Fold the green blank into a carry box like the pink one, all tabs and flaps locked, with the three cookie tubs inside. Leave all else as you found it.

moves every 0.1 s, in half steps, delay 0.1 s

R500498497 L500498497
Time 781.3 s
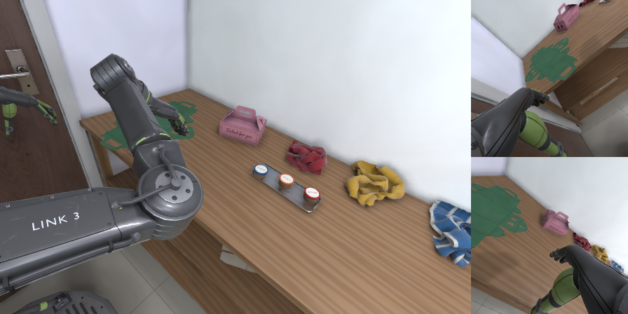C538 R463598389500600500566500575096t515488623i521606624m504606625r487607622l472604602e486572308 L355616410500600499435499424096t515512623i521394624m504394625r487393622l472396602e295618360

R514498486500504500500
R535496467500510500500
R555494448500514500500
R571494435500516500500
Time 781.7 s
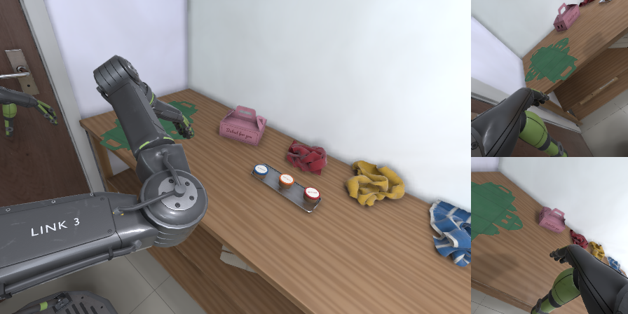C538 R469597384500600500570500572096t515488623i521606624m504606625r487607622l472604602e488572305 L355616410500600499435499424096t515512623i521394624m504394625r487393622l472396602e295618360

R575494430500516500500
R576492429500516500500e529504426
R576492429500516500500e525502424
R576494429500514500500e521500423
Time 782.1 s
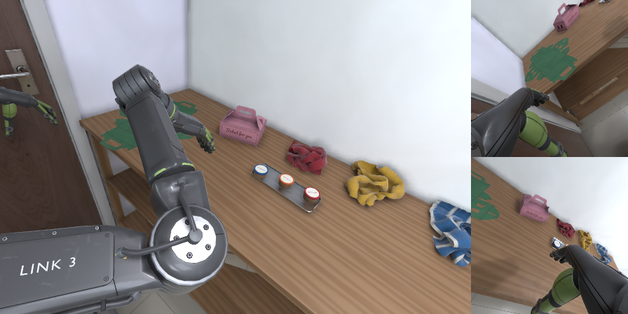C538 R485596369500600500578500563096t515488623i521606624m504606625r487607622l472604602e496572290 L355616410500600499435499424096t515512623i521394624m504394625r487393622l472396602e295618360

R575494430500514500500
R578494430500516500500
R578492430500516500500
R575494430500516500500
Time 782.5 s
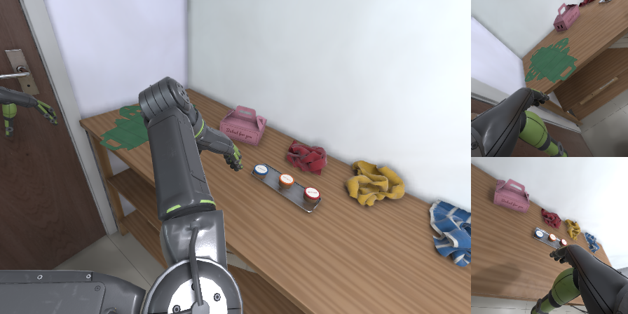C538 R503595354500600500585500553096t515488623i521606624m504606625r487607622l472604602e500571272 L355616410500600499435499424096t515512623i521394624m504394625r487393622l472396602e295618360

R573494432500516500500
R571494435500516500500
R561494445500516500500
R547494456500514500500
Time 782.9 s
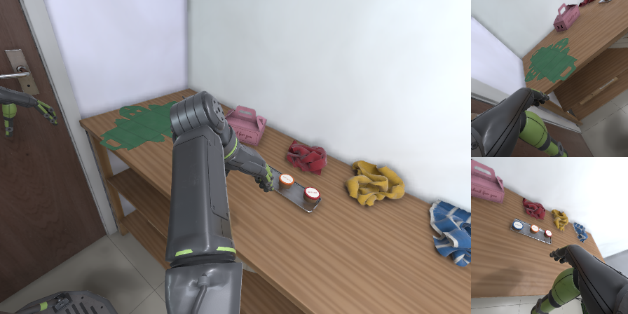C538 R519594340500600501591500542096t515488623i521606624m504606625r487607622l472604602e501569257 L355616409500600499435499424096t515512623i521394624m504394625r487393622l472396602e295618360

R528496474500510500500
R511498488
R501498499499502499500
hold
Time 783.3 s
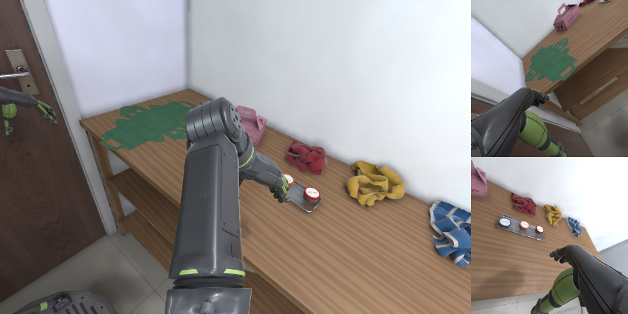C538 R524594335500600501593500537096t515488623i521606624m504606625r487607622l472604602e500568252 L355616409500600499435499424096t515512623i521394624m504394625r487393622l472396602e295618360

hold
B502497502
B508488508
B516477516
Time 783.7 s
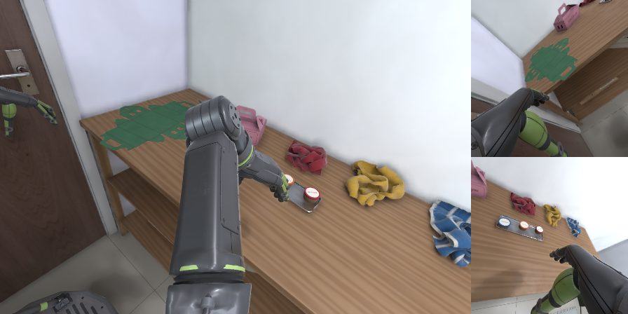C538 R525593336501600500593500537096t515488623i521606624m504606625r487607622l472604602e501568253 L355616409500600499436499423096t515512623i521394624m504394625r487393622l472396602e295618360

B524467524
R513508498 B530459529
B534454533
B536452535
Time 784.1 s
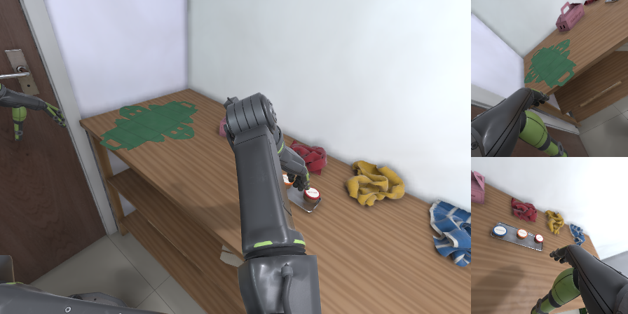C538 R541594346500600500590500544096t515488623i521606624m504606625r487607622l472604602e520568260 L366616406500600499442499419096t515512623i521394624m504394625r487393622l472396602e307618353

B535453534
B532457531
B527463527
B521471522
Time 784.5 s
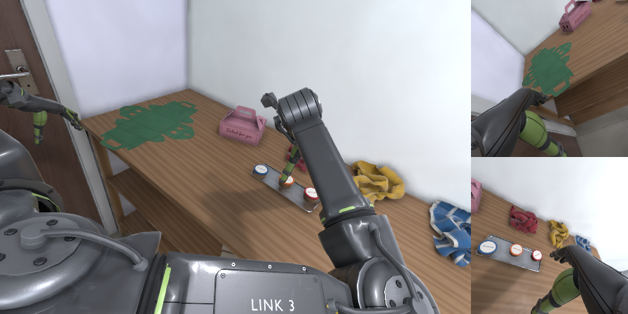C538 R560594361500600500585500553096t515488623i521606624m504606625r487607622l472604602e548568274 L380616403499600499450499413096t515512623i521394624m504394625r487393622l472396602e327618344

B514481514
B506492506
hold
hold
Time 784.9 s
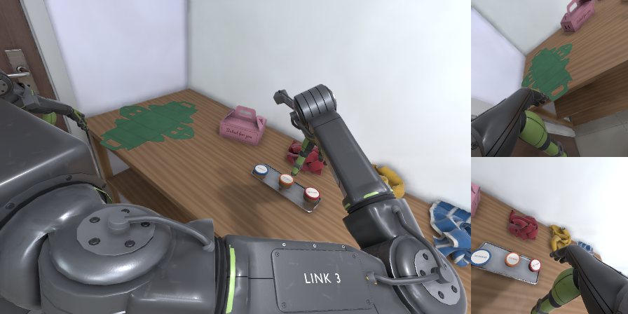C538 R566594367500600500583500556096t515488623i521606624m504606625r487607622l472604602e560568282 L384616403499600499453499411096t515512623i521394624m504394625r487393622l472396602e336618341

L499498499
hold
hold
hold
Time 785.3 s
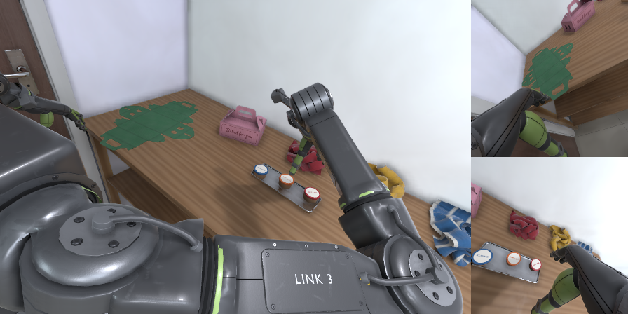C538 R565594367500600500583500556096t515488623i521606624m504606625r487607622l472604602e559568281 L383616403500600499453499412096t515512623i521394624m504394625r487393622l472396602e335618341

hold
hold
Lt500501500i500499500
Lt500506498i500493497m500496498r500499499
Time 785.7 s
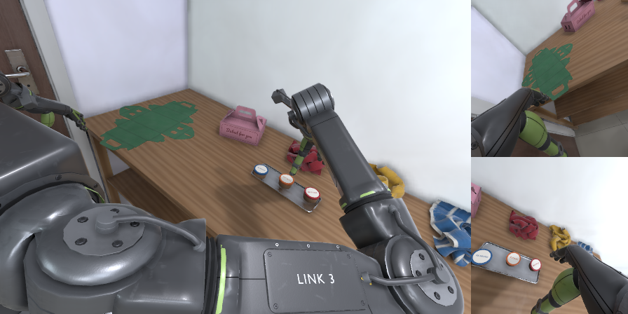C538 R565594367500600500583500556096t515488623i521606624m504606625r487607622l472604602e559568281 L384616403500600499453499412096t515512623i521394624m504394625r487393622l472396602e336618341

Lt500514493i500484491m500489494r500492496l500496497
Lt502520487i500478485m500481487r500484490l499489492
Lt502519486m500481486r500482487l499485488
Lt499511490i500489489r500488490l498484486
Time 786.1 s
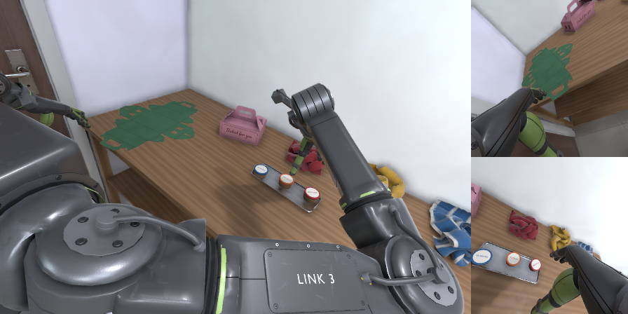C538 R565594367500600500583500556096t515488623i521606624m504606625r487607622l472604602e559568281 L384616403500600499453499412096t516528615i521378616m504380617r487382615l472390598e336618341

Lt499504495m500493494r500493494
Lt499501497r500494495
Lt500501499l499496495
Rm500499500
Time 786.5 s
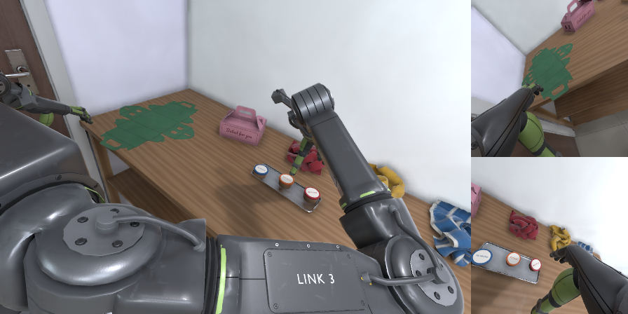C538 R565594367500600500583500556096t515488623i521606624m504606625r487607622l472604602e559568281 L384616403500600499453499412096t516536606i521370607m504370608r487371606l470378587e336618341

Ri498500500m500488501r500494501l500499500
Ri496500500m500457488r500467498l502482507
Ri495500500m502442464r502438474l505451500
Rm502455454r502444453l507437475
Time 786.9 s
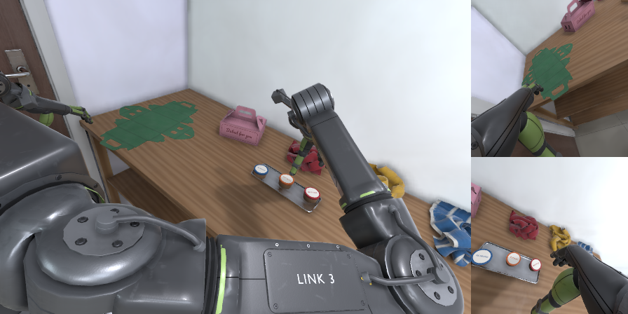C538 R565594367500600500583500556088t515488623i518605624m504577621r487586622l473594607e559568281 L384616403500600499453499412096t515537606i521370607m504370608r487369604l470376585e336618341

Ri498500500m502479464r503468451l505454452
Rr502492471l503482460
Rm500498493r500499490l501500479
Rm500499496l501500496
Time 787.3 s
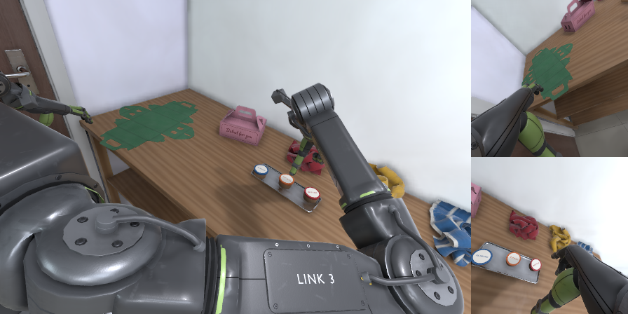C538 R565594367500600500583500556072t515488623i516605624m506544578r490540571l478538564e559568281 L384616403500600499453499412096t515537606i521370607m504370608r487369604l470376585e336618341

R493506510t500510501i499490501r500501496l500501497 L507500510
R481522532500502500500t500512501i499489501 L522506532500504500500
R470538554t500513501i500491501l500501498 L538512556500506500500
R459550572500502500500t500505500i500494500r500500499 L548516574501506499500
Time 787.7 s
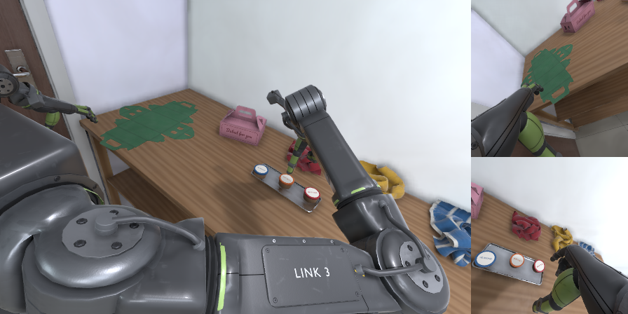C538 R563596370500600500583500555059t515496624i515597625m506543575r490540567l478539560e559569285 L386617406500600499452499412096t515537606i521370607m504370608r487369604l470376585e336617345

R454554580500502500500t500504501i500495501 L554516582501504499500
R452556582500502500500t500513501i500485501m500500498r500500498l500500498 L556516584501504499500
R454552577t500505500i500496500m500500499r500500499l501500500 L557516582503506500500e550498564
R458548570501502499500t500511500i501490500m500500497r500500498l500500498 L557516582504506498500
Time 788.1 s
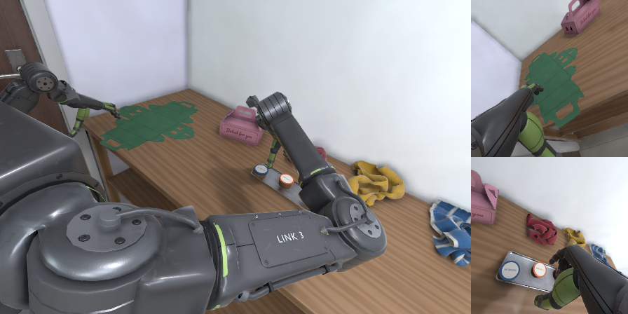C538 R552610390500600499584501554042t515507625i515585626m506543574r490540565l479539559e554575302 L399622426500600499448499414096t515537606i521370607m504370608r487369604l470376585e341615360

R463542559t500494499i500507499m500500501r500500501l500500501 L559516584503504497500
R473530543500502500500 L559516584503504497500
R484518526 L560514582504506498500
L558514581503506500500
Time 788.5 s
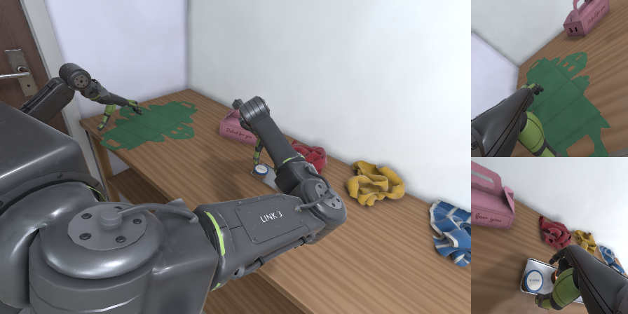C538 R545618401500600499585501553044t515506625i515588626m506543574r490540566l478539559e546579315 L409626443500600500445500416096t515537606i521370607m504370608r487369604l470376585e354613373

R500500497503500500500i500501500 L558514581501506499500
L560514582503506497500
R500496497 L557514579504504498500
L551514574504504498500
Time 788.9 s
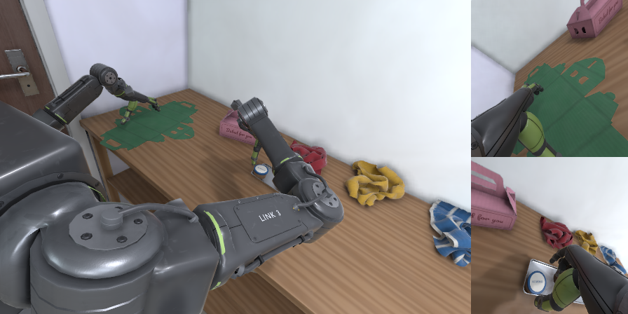C538 R544619403500600500585500553049t515503624i515591625m506543574r490540566l478539559e545579316 L423630464501600500441500419096t515537606i521370607m504370608r487369604l470376585e368608385

L542510560504506498500
R500498497 L531506540503506497500
L519502524501504499500
L509500508
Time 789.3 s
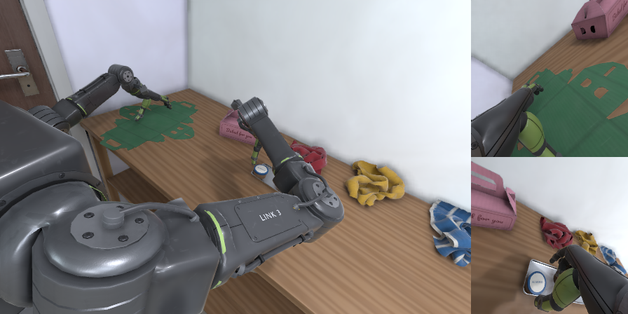C538 R544619403500600500585500553049t515503624i515591625m506543574r490540566l478539559e545579316 L431633476502600501438502422096t515537606i521370607m504370608r487369604l470376585e381601392

L503498500
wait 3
L500496497
R500496497
L498494496
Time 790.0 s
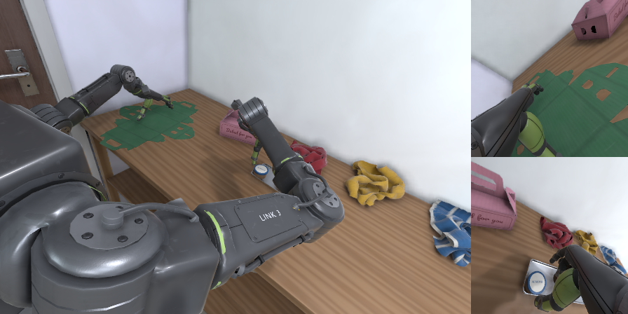C538 R544619403500600500585500553049t515503624i515591625m506543574r490540566l478539559e545579316 L432633477501600501438502422096t515537606i521370607m504370608r487369604l470376585e382600393

hold
L500498497
hold
R500498497 L500500497
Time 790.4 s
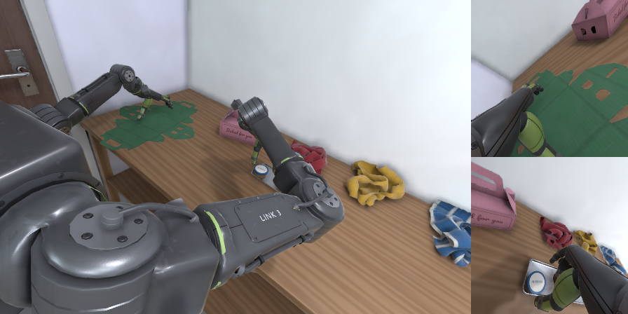C538 R544619402500600500585500553049t515503624i515591625m506543574r490540566l478539559e545579316 L432633477502600501438502422096t515537606i521370607m504370608r487369604l470376585e382600393

L498518493
L498540490
L498542493
L498532496
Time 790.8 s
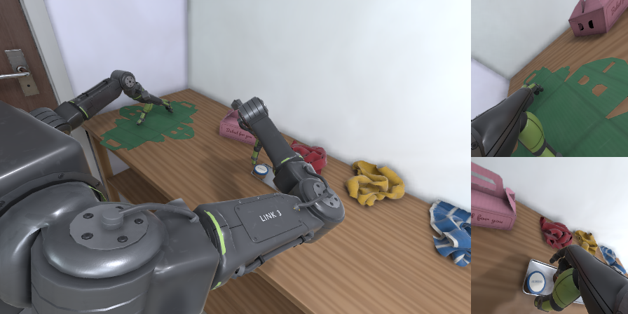C538 R545619402500600500585500553049t515503624i515591625m506543574r490540566l478539559e545579316 L432639476501600501438502422096t515537606i521370607m504370608r487369604l470376585e382602391

L500516497
Lt499499500
hold
hold
L501504490t500499501
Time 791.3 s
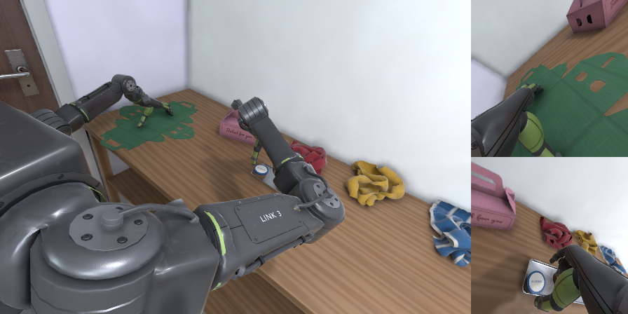C538 R545619402500600500585500553049t515503624i515591625m506543574r490540566l478539559e545579316 L432642475501600501438501422096t515537605i521370607m504370608r487369604l470376585e382603391

L507504479501496499500
L513506463501494499500t502499501
L521506449501494499500
L527506437501492499500t504499502
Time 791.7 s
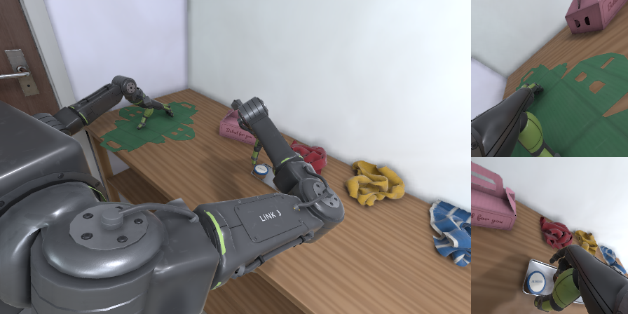C538 R545619402500600500585500553049t515503624i515591625m506543574r490540566l478539559e545579316 L433642473501600501439502421096t513537605i521370607m504369608r487369604l470376585e381606389

L530506431501492499500
L529506429501494499500t505498502
L531508427501494499500
L531508427500492497500t506499502
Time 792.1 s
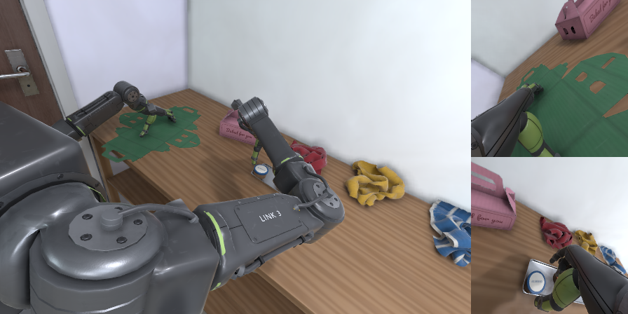C538 R545619402500600500585500553049t515503624i515591625m506543574r490540566l478539559e545579316 L439641458501600502443502418096t513537606i521370607m504370608r487369604l470376585e380613382

L529506426500492497500
L529506426501492499500t505498503
L531508427501492499500
L531508427501492499500
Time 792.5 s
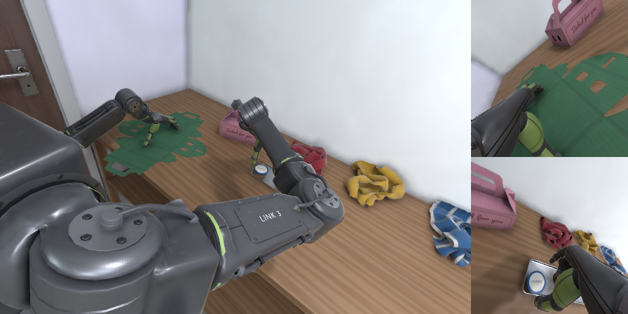C538 R545619402500600500585500553049t515503624i515591625m506543574r490540566l478539559e545579316 L446641444501600501448501415096t515537606i521370607m504369608r487369604l470376585e381619375

L529508426501492499500
L529506426501492499500
L529506426503492497500t504498502
L528506430504492498500
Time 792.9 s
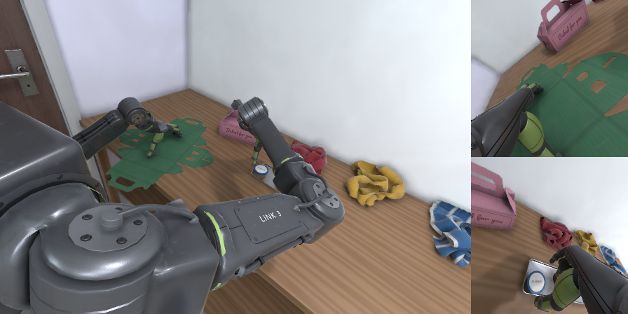C538 R545619402500600500585500553049t515503624i515591625m506543574r490540566l478539559e545579316 L453641429501600501452501412096t515537606i521370607m504369608r487369604l470376585e384624369

L525506436503492500500
L521506446501492499500
L516506457503492497500
L511506471
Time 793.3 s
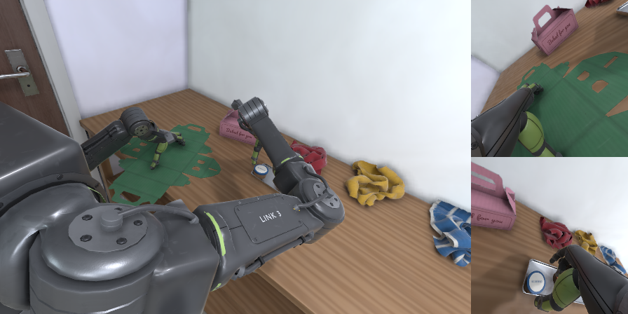C538 R545619402500600500585500553049t515503624i515591625m506543574r490540566l478539559e545579316 L459641416501600501457501410096t516537606i521370607m504369608r487369604l470376585e388628362

L504506484t503497502
hold
hold
R497526494500490500500 L497474497503496500500t502497502e493488524
